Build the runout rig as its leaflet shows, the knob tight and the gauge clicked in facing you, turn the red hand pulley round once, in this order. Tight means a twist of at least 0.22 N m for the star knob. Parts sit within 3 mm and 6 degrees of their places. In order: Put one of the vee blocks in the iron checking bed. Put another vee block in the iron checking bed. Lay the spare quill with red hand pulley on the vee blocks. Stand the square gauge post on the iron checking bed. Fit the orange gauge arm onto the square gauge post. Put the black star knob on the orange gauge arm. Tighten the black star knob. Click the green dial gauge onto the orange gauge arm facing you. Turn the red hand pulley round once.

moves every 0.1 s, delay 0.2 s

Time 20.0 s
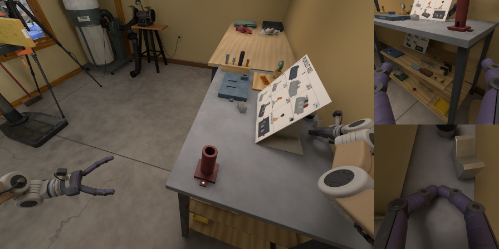C544 R646632370516574565597499477000t500495646i500508647e589586283 L430635323594507534534495406126t500575646i500426647e381585260 E501544

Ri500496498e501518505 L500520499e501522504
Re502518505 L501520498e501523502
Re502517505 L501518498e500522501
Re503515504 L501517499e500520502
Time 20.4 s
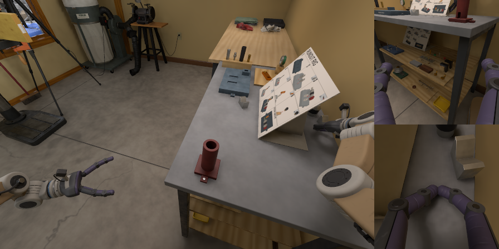C544 R646623369516574565597499477000t500495646i500508646e589585283 L430635322594507534534495406126t500575646i500426647e381585260 E501544

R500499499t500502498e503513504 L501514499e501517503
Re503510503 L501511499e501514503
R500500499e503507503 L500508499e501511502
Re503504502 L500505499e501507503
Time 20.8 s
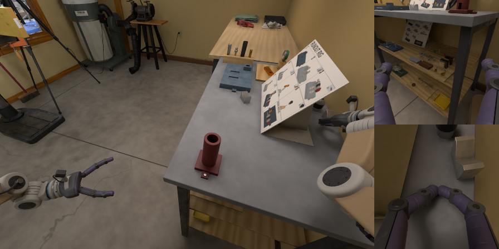C544 R646614368516574565597499477000t500495646i500508646e589584284 L430635321594507534534495406126t500575646i500426647e381586259 E501544

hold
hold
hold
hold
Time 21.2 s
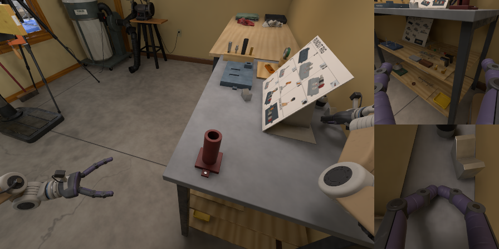C544 R646611368516574565597499477000t500494645i500508646e589584284 L430634321594507534534495406126t500575646i500426647e381586259 E501544

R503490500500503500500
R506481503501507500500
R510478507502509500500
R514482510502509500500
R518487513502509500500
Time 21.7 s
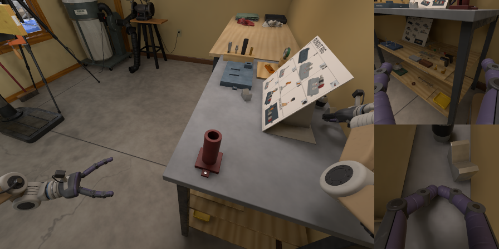C544 R648608369519574565596500473000t500494645i500508646e590582285 L430634321594507534534495406126t500575646i500426647e381586259 E501544

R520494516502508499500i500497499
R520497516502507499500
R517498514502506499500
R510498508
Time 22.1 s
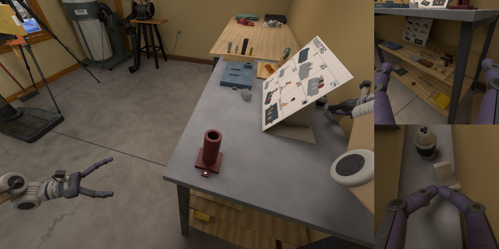C544 R654603374527572564592500461000t500494645i500508646e595575288 L430634321594507534534495406126t500575646i500426647e381586259 E501544

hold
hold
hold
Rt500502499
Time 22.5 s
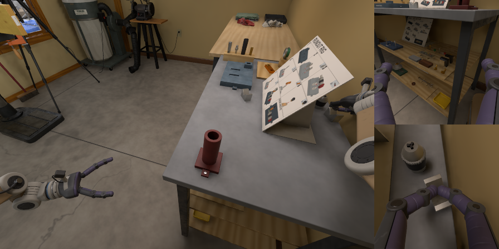C544 R659603379531571564590500456000t500494645i500508646e598568289 L430634321594507534534495406126t500575646i500426647e381586259 E501544

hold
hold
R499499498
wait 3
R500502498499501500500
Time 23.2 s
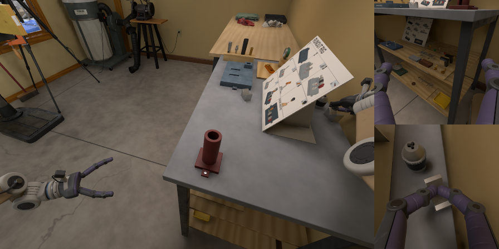C544 R659603379531571564590500457000t500494645i500508646e598569289 L430634321594507534534495406126t500575646i500426647e381586259 E501544

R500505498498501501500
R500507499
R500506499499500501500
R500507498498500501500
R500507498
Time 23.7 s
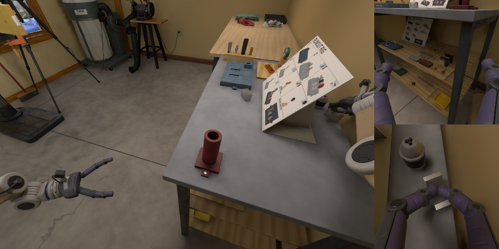C544 R659605379531572562590500456000t500494645i500508646e599568289 L430634321594507534534495406126t500575646i500426647e381586259 E501544

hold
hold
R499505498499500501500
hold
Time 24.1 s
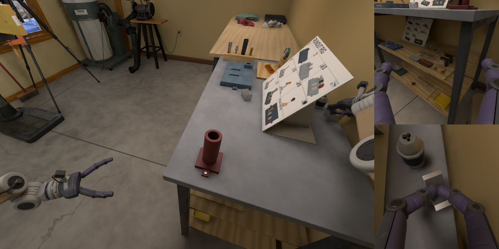C544 R660607379531573561590499456000t500494645i500507646e600566290 L430635321594507534534495406126t500575646i500426647e381586259 E501544

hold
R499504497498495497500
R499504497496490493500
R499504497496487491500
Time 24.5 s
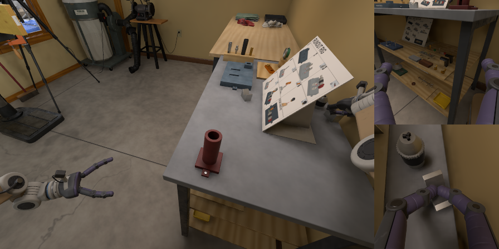C544 R660607379531573560590499456000t500494645i500507646e601566290 L430635321594507534534495406126t500575646i500426647e381586259 E501544

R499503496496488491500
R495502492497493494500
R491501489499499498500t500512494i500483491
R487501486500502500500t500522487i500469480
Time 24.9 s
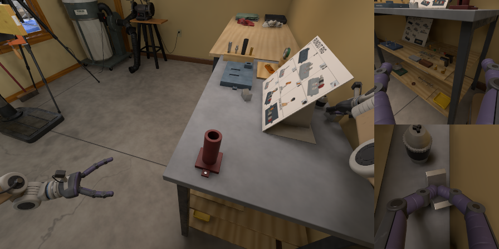C544 R659608378530573561594486470000t500494645i500508646e601569288 L430635321594507534534495406126t500575646i500426647e381586259 E501544

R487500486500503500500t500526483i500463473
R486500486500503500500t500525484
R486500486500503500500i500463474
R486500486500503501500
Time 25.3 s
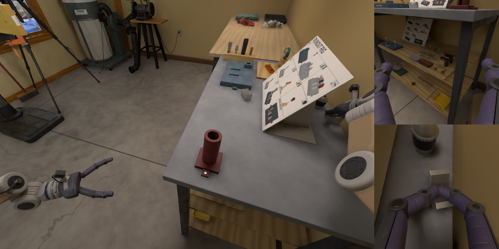C544 R656608375532573560594483470000t500497644i500507645e596577286 L430635321594507534534495406126t500575646i500426647e381586259 E501544

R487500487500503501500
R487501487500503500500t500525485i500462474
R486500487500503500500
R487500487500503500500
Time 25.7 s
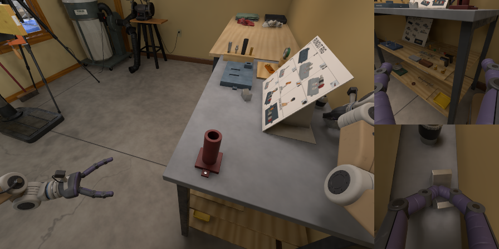C544 R650608369535573559593484466000t500498644i500507645e592584283 L430634321594507534534495406126t500575646i500426647e381586259 E501544

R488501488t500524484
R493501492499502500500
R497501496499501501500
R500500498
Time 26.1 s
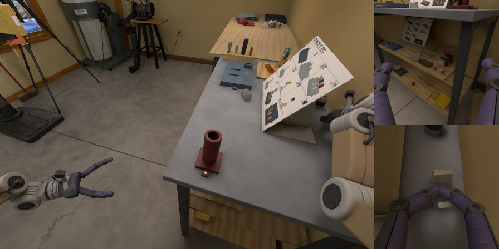C544 R645608364537573558591483462000t500498644i500508646e590590278 L430635321594507534534495406126t500575646i500426647e381586259 E501544

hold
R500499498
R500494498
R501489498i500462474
